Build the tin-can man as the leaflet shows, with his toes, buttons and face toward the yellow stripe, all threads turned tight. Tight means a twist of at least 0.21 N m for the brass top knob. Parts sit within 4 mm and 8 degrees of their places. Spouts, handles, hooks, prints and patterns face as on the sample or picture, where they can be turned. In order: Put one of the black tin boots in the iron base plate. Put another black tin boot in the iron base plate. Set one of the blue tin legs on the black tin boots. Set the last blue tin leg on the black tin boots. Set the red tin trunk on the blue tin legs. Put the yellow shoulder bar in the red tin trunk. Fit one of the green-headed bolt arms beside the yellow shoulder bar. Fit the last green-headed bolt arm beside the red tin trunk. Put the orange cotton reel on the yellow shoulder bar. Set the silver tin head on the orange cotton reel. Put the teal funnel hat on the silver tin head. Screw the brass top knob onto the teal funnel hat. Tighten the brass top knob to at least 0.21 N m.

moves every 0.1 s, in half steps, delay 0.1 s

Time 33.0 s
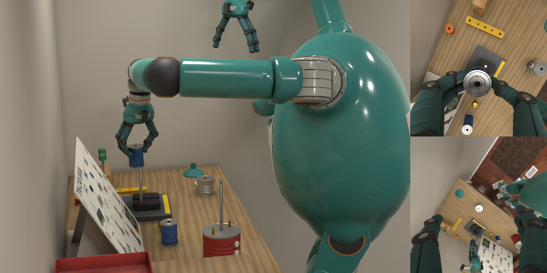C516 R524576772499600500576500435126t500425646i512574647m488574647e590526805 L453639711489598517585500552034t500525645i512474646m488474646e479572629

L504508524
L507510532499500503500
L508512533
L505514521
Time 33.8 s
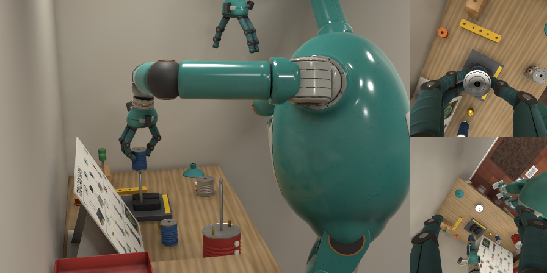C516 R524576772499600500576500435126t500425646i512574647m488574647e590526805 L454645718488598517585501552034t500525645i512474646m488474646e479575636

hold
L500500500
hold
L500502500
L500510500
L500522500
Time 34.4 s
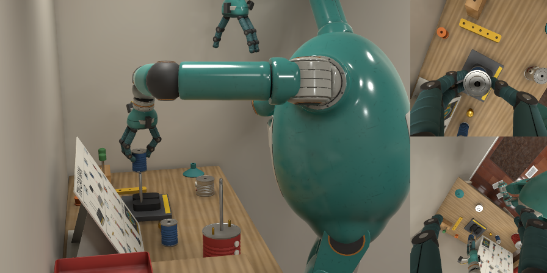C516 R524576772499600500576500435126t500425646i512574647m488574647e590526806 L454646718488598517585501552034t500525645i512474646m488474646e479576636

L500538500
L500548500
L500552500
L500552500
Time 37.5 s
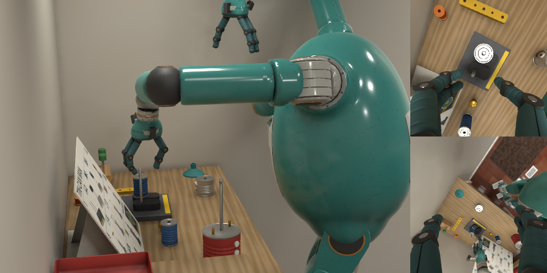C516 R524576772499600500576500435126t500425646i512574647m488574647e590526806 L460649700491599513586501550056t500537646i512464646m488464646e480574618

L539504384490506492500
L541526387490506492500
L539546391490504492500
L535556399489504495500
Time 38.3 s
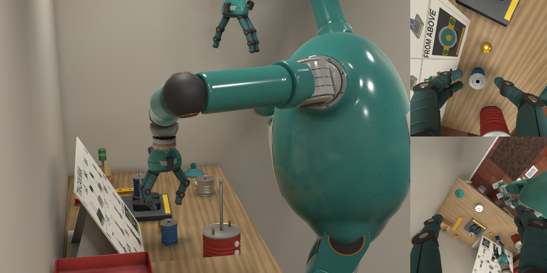C516 R524576772499600500576500435126t500425646i512574647m488574647e590526805 L475661659499600502589500545056t500537646i512464646m488464646e492575590

L504510485
hold
hold
hold
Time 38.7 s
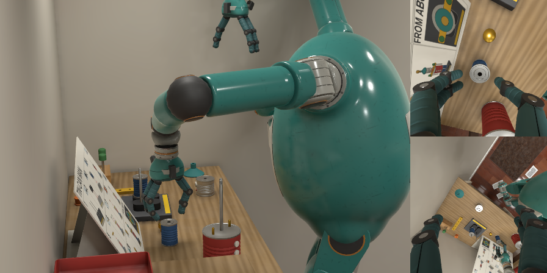C516 R524576772499600500576500435126t500425646i512574647m488574647e590526805 L477664654500600501590500544056t500537646i512464646m488464646e493575587

L500500500500502500500
hold
L500500500
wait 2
L501510502e494500509
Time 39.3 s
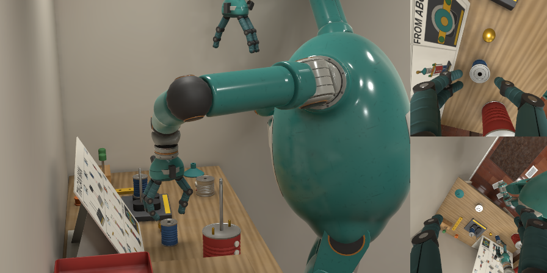C516 R524576772499600500576500435126t500425646i512574647m488574647e590526805 L477664654500600501590500544056t500537646i512464646m488464646e493575587

L502524503498498501500
L502536503
L501540502t500496500i500504501m500504501
L500534500t500488500i500512501m500512501
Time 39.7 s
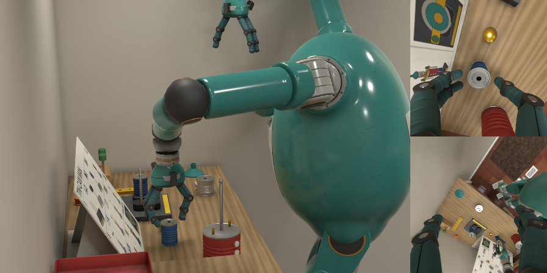C516 R524576772499600500576500435126t500425646i512574647m488574647e590526806 L477670655499600500590501544055t500537646i512464646m488465646e492578589

L502524499t500488500i500512500
L500512500t500488500i500512500m500512500
Lt500496499i500503499m500503499
Lt500488496i500509497m500508497
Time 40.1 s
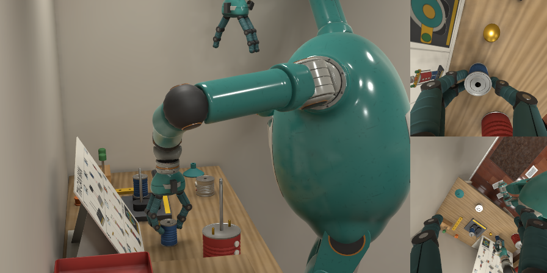C516 R524576772499600500576500435126t500425646i512574647m488574647e590526806 L477673655499600500590501544036t500527646i512473647m488474647e491580590

Lt500479492i500516495m500515495
Lt500482494i500514496m500513496
Li500515496m500514496
L500498500
L500488500
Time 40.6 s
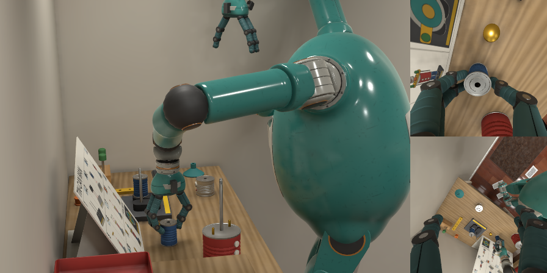C516 R524576772499600500576500435126t500425646i512574647m488574647e590526806 L477674655499600500590501544034t500526645i512474646m488475646e491580590

L498474504
L492460517
L487454531499502498500
L477450555499504498500
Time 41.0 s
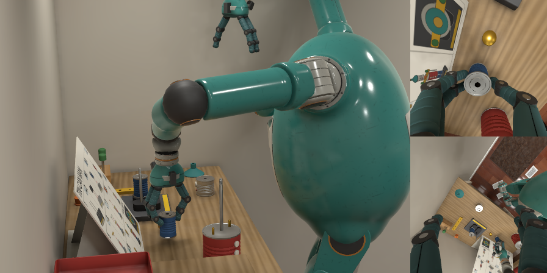C516 R524575772499600500576500435126t500425646i512574647m488574647e590526806 L476667657500600500590500544034t500526645i512474646m488475646e491578590

L468448573500504500500
L460444590500504500500
L456438598500506500500e468478587
L456436603500508500500
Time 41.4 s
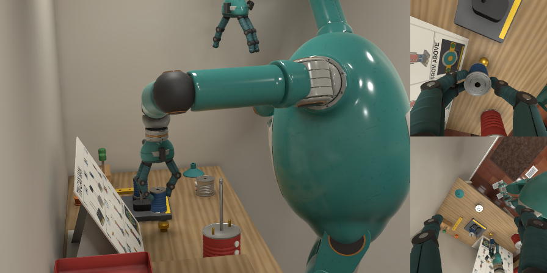C516 R524576772500600500576500435126t500425646i512574647m488574647e590526806 L468654677500600500591500541034t500526645i512474646m488475646e483574607

L457438600500506500500
L463448588500504500500
L468454570501504502500
L478468549
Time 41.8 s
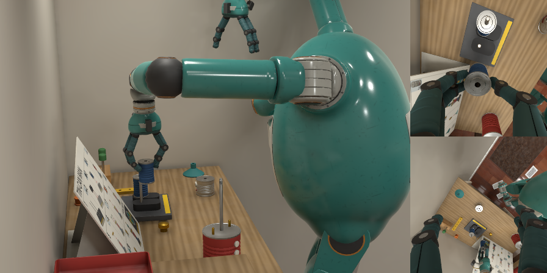C516 R524576772500600500576500435126t500425646i512574647m488574647e590526805 L459642696500600499593500537034t500526645i512474646m488475646e480570625

L485480532501502502500
L494490516
L498496504
hold
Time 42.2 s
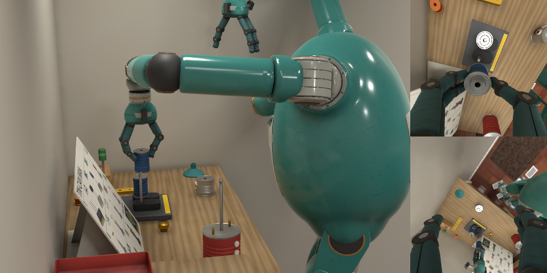C516 R524576772499600500576500435126t500425646i512574647m488574647e590526805 L457639700500600500593500536034t500526645i512474646m488475646e479570629

hold
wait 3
L497504509
L494508519
L491512526501500502500
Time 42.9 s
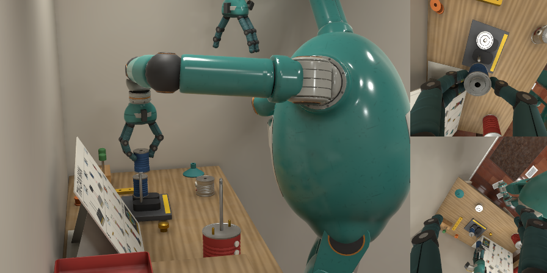C516 R524576772499600500576500435126t500425646i512574647m488574647e590526805 L457639701500600500593500536034t500526645i512474646m488475646e479570630

L491512526
L496514515
L499516506
L498516501
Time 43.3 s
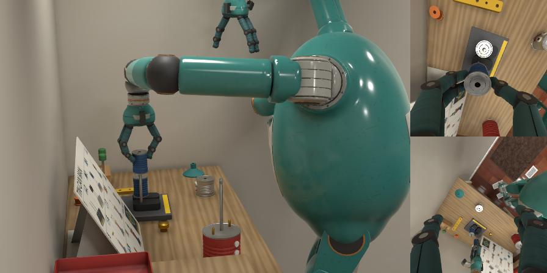C516 R524576772499600500576500435126t500425646i512574647m488574647e590526805 L456643705499600500593501536034t500526645i512474646m488475646e479572635

L500512500
L500506500
L500502500
hold
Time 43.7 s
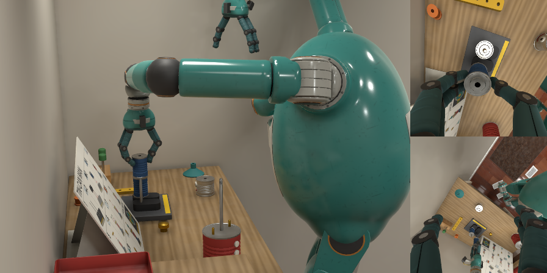C516 R524576772499600500576500435126t500425646i512574647m488574647e590526805 L455645706499600501593501536034t500526645i512474646m488475646e479573635

hold
L500510500
L500524500
L500538500
L500546500
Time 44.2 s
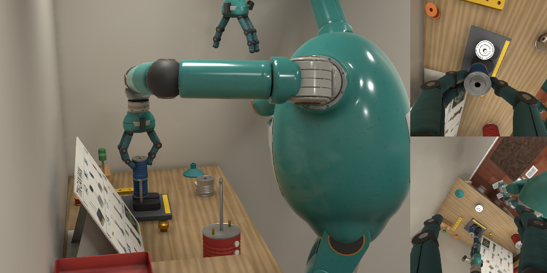C516 R524576772499600500576500435126t500425646i512574647m488574647e590526805 L455648706499600501593501536034t500526645i512474646m488475646e479576635

L502552499
L500552500
L499546498
L500538500
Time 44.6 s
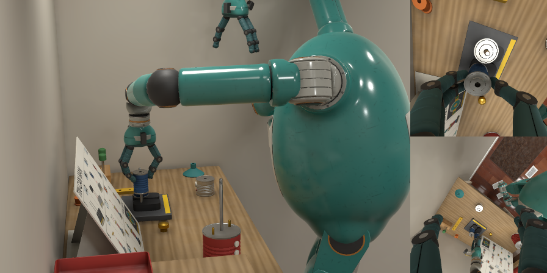C516 R524576772499600500576500435126t500425646i512574647m488574647e590526805 L455659705499600500593501536034t500526645i512474646m488475646e479582637

L500528500
L500520500
hold
hold
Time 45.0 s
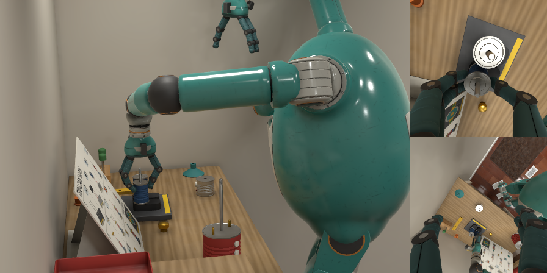C516 R524575772499600500576500435126t500425646i512574647m488574647e590526805 L455664706499600501593501536034t500526645i512474646m488475646e479584637

L500504500t500480493i500517495m500515496
Lt500478492i500519495m500517495
Lt500482494i500515496m500514496
Lt500494498i500505499m500505499
L500502500t500501500i500499500m500499500
Lt500502500i500498500m500498500
Lt500503500i500496500m500496500
L502500499t500504500i500496500m500496500
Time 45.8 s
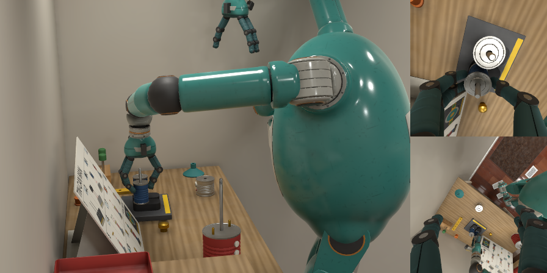C516 R524576772500600500576500435126t500425646i512574647m488574647e590526805 L455665706499600501593501536038t500528645i512472647m488473646e479584637

Lt500507500i500493500m500493500
Li500496500m500495500
hold
L498498501t500501500
